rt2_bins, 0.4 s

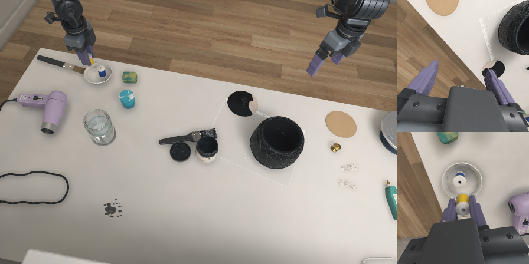R -76 -616 89, 0 0 -100, 76 -65 0, 26. L 391 -21 220, 0 0 -100, 0 -100 0, 94. Base. Camera 659 -675 799, -38 30 -88, 51 86 8

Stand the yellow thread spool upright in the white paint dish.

0 127 128 112 128 126 128 255 128 128 128 128 128 128 0 128 128 128
